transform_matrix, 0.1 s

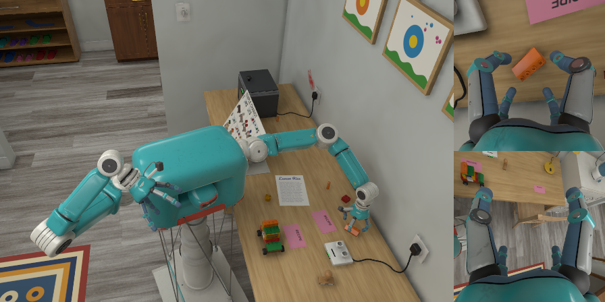R 315 -182 533, 51 55 -67, 62 -77 -16, 126, tips 0 -73 123, 72 0 123, 0 72 123, -72 0 123. L 359 644 50, 0 -1 -100, -93 -37 0, 78, tips 0 48 123, 44 0 123, 0 -43 123, -44 0 123. Base. Camera 1045 -333 1412, -67 32 -67, 43 90 1
right matrix: 0.600 0.617 0.509 0.315 0.329 -0.770 0.546 -0.182 0.729 -0.160 -0.665 0.533; gripper: 0.126; thumb: 0.000 -0.073 0.123; index: 0.072 0.000 0.123; middle: 0.000 0.072 0.123; ring: -0.072 0.000 0.123
left matrix: 0.372 -0.928 0.001 0.359 -0.928 -0.372 -0.008 0.644 0.008 0.002 -1.000 0.050; gripper: 0.078; thumb: 0.000 0.048 0.123; index: 0.044 0.000 0.123; middle: 0.000 -0.043 0.123; ring: -0.044 0.000 0.123
base: 0.000 0.000 0.000

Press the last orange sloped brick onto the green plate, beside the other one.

right matrix: 0.599 0.617 0.509 0.314 0.329 -0.770 0.546 -0.182 0.730 -0.160 -0.665 0.533
left gripper: 0.082; index: 0.047 0.000 0.123; middle: 0.000 -0.047 0.123; ring: -0.047 0.000 0.123
